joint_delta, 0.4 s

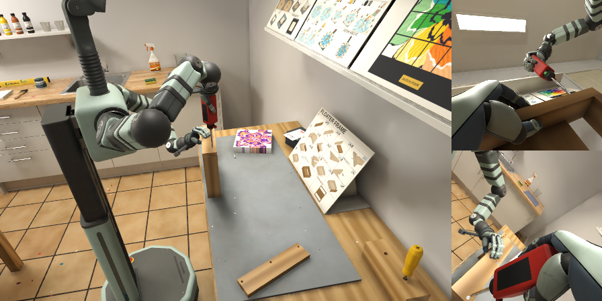R joints 147 67 67 116 54 -47 -87, 389 -186 417, 2 15 -99, 27 95 15, 27, tips -14 17 98, 18 52 104, 5 61 105, -12 60 102. L joints 52 28 67 99 -66 -22 -120, 406 -73 231, 38 -92 -3, -5 2 -100, 12, tips 12 -26 104, 14 -50 105, 3 -51 105, -10 -52 102. Torso joints 834. Base. Camera 107 -1084 816, 31 79 -53, 92 -40 -7

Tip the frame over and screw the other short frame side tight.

R507496503494504494504485t530549478i499479489m498483494r502493498 L498499500500499500500488t506466483i502519491m501509496r500504498 B500500500
